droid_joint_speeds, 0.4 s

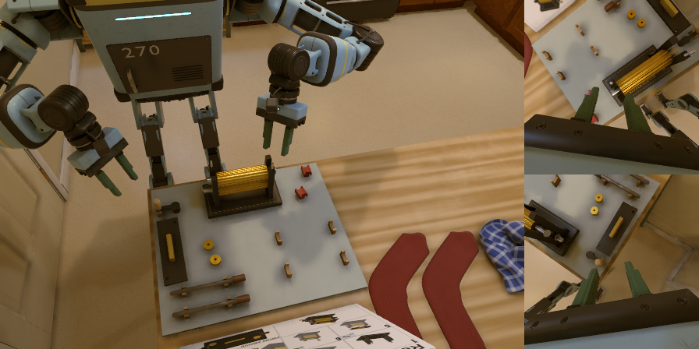R joints 74 44 -56 127 -118 88 26, 438 -130 180, 30 31 -90, 71 -70 0, 44. L joints 69 60 -47 136 -114 90 15, 417 238 199, 37 -17 -92, -72 -67 -17, 42. Torso joints 463. Base. Camera 971 38 872, -57 17 -80, 24 97 4

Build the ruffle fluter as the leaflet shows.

[0.00, 0.00, 0.00, 0.00, 0.00, 0.00, 0.00, 0.60, -0.45, 0.38, 0.04, 0.11, -0.30, -0.34, 0.58, 0.62, 0.000, 0.000, 0.000, 0.000]
